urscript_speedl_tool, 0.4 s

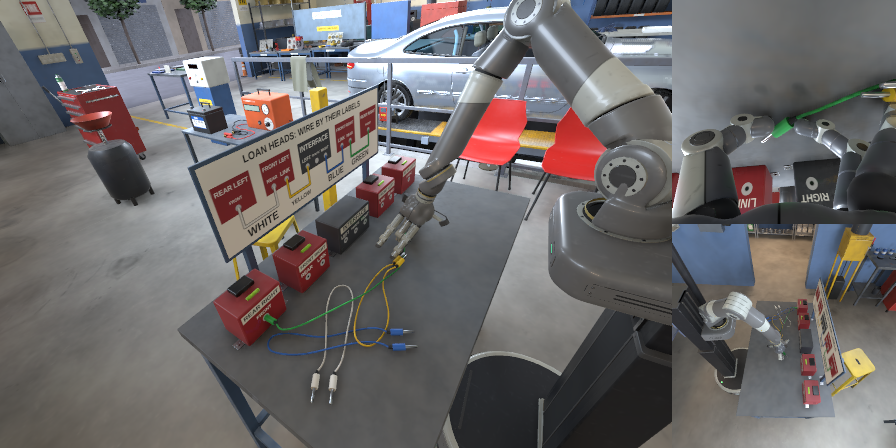R 192 672 844, -25 96 15, -69 -7 -72, 24, tips 0 -24 158, 30 125 157, 0 23 160, -30 125 157. Base. Camera 679, -5 58 81, 100 8 0

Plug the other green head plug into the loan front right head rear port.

speedl(in_tool([0.000, -0.001, -0.001, 0.00, 0.00, 0.00]), a=5)
rq_move(215)
set_thumb([0.000, 0.000, 0.000])
set_index([0.000, 0.000, 0.000])
set_middle([0.000, 0.000, 0.000])
set_ring([0.000, 0.000, 0.000])
set_base([0.000, 0.000, 0.000])
